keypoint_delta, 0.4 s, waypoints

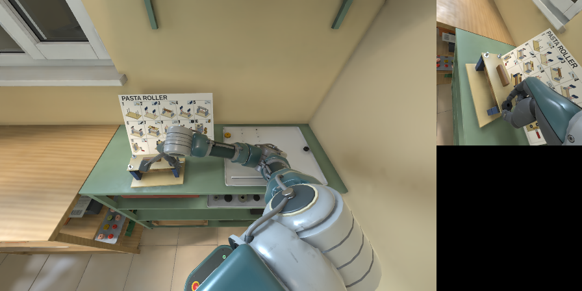R -188 493 322, 2 100 0, -72 1 70, 11, tips 14 30 124, 15 67 126, 6 44 68, -10 40 60, -22 40 54. Base. Head -39 50. Camera 619, 0 77 64, 100 0 0

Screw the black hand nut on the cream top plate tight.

R501501500517499526485500473t500495500i500504499m500500502r500500502l500500502 B500500500
